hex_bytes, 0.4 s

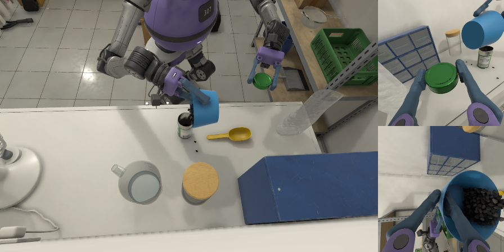R 68 492 329, 88 23 -42, -15 97 22, 3. L 278 542 447, -32 21 -92, -94 0 33, 63. Camera 742, 5 89 45, 100 -5 0

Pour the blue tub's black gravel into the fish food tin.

6AA85D71EA2588B4B9FF67FF7FA7FD80180080076D
